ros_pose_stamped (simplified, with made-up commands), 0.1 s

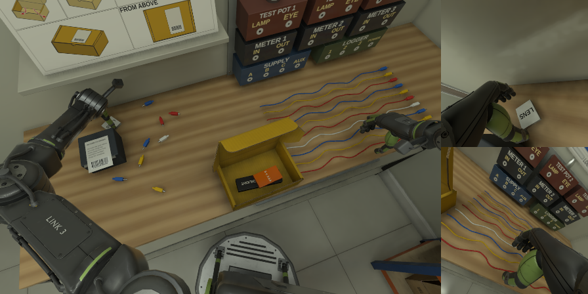R 522 -248 922, 0 -1 -100, 90 44 -1, 57, tips 15 10 124, 21 83 125, 4 83 125, -12 84 122, -28 86 109. L 484 650 847, 0 0 -100, -41 -91 0, 78, tips 15 0 125, 21 -94 125, 4 -93 125, -12 -94 122, -28 -95 107. Base. Camera 130 141 1539, 42 9 -90, 18 -98 -1
right_pose: {position: {x: 0.5220, y: -0.2484, z: 0.9222}, orientation: {x: 0.529, y: 0.849, z: -0.005, w: 0.002}}
right_gripper: {position: 0.0573}
right_thumb: {thumb_x: 0.0150, thumb_y: 0.0103, thumb_z: 0.1241}
right_index: {index_x: 0.0211, index_y: 0.0825, index_z: 0.1251}
right_middle: {middle_x: 0.0037, middle_y: 0.0827, middle_z: 0.1249}
right_ring: {ring_x: -0.0123, ring_y: 0.0836, ring_z: 0.1218}
right_little: {little_x: -0.0275, little_y: 0.0856, little_z: 0.1089}
left_pose: {position: {x: 0.4840, y: 0.6504, z: 0.8470}, orientation: {x: -0.978, y: 0.210, z: 0.002, w: 0.001}}
left_gripper: {position: 0.0782}
left_thumb: {thumb_x: 0.0154, thumb_y: -0.0003, thumb_z: 0.1247}
left_index: {index_x: 0.0213, index_y: -0.0937, index_z: 0.1252}
left_middle: {middle_x: 0.0036, middle_y: -0.0933, middle_z: 0.1255}
left_ring: {ring_x: -0.0121, ring_y: -0.0936, ring_z: 0.1219}
left_little: {little_x: -0.0279, little_y: -0.0954, little_z: 0.1069}
base: {forward: 0.0000, left: 0.0000, turn_left: 0.000}

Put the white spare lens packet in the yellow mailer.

right_pose: {position: {x: 0.5220, y: -0.2485, z: 0.9221}, orientation: {x: 0.529, y: 0.849, z: -0.005, w: 0.002}}
right_gripper: {position: 0.0572}
right_thumb: {thumb_x: 0.0151, thumb_y: 0.0111, thumb_z: 0.1241}
right_index: {index_x: 0.0211, index_y: 0.0827, index_z: 0.1251}
right_middle: {middle_x: 0.0037, middle_y: 0.0828, middle_z: 0.1249}
right_ring: {ring_x: -0.0121, ring_y: 0.0830, ring_z: 0.1217}
right_little: {little_x: -0.0276, little_y: 0.0853, little_z: 0.1088}
left_pose: {position: {x: 0.4859, y: 0.6464, z: 0.8354}, orientation: {x: -0.977, y: 0.214, z: 0.003, w: 0.001}}
left_gripper: {position: 0.0788}
left_thumb: {thumb_x: 0.0154, thumb_y: 0.0000, thumb_z: 0.1247}
left_index: {index_x: 0.0212, index_y: -0.0947, index_z: 0.1249}
left_middle: {middle_x: 0.0036, middle_y: -0.0931, middle_z: 0.1255}
left_ring: {ring_x: -0.0121, ring_y: -0.0937, ring_z: 0.1219}
left_little: {little_x: -0.0279, little_y: -0.0953, little_z: 0.1070}
base: {forward: 0.0000, left: -0.0001, turn_left: 0.000}
